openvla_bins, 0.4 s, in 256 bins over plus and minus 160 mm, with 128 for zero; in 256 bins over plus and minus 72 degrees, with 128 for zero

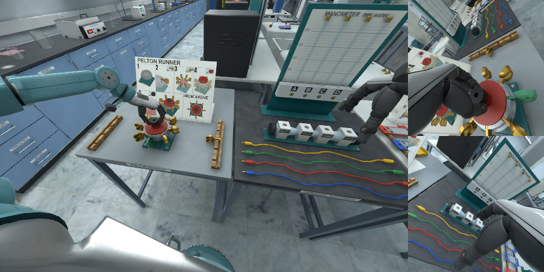R 354 -37 329, 0 68 74, 34 -69 64, 96, tips 15 -12 123, 21 106 124, 4 106 125. L -213 -62 600, -1 68 73, -93 25 -25, 29, tips 13 -24 124, 21 -68 125, 4 -67 124. Base. Camera 1364, 0 -68 -74

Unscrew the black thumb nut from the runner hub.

128 128 128 128 128 128 255 128 128 128 128 128 128 128 128 128 128 129 128 128 90 86 37 130 128 128 128 128 128 128 128 128 128 128 128
